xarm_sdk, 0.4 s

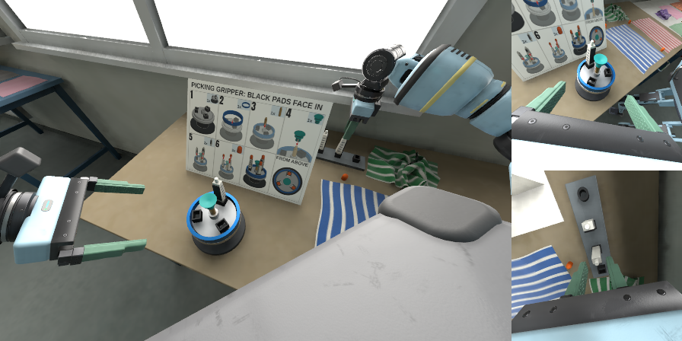R 487 -511 922, 0 0 -100, 68 -73 0, 34. L 411 107 989, -1 -78 -62, -100 2 0, 108. Base. Head -25 50. Camera 193 -32 1280, 58 -27 -77, -42 -91 0
right.set_servo_cartesian([487.1, -510.6, 922.3, 179.8, 0.0, 42.8])
right.set_gripper_position(264)
left.set_servo_cartesian([411.2, 106.6, 988.8, -179.9, -51.7, -91.1])
left.set_gripper_position(838)
base.move(0.0, 0.0, 0.0)
head.move(-24.9, 50.1)

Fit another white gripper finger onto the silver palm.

right.set_servo_cartesian([488.0, -511.1, 894.0, 179.5, -0.1, 42.4])
right.set_gripper_position(241)
left.set_servo_cartesian([411.2, 106.8, 988.8, -179.8, -51.7, -91.1])
head.move(-24.8, 50.1)
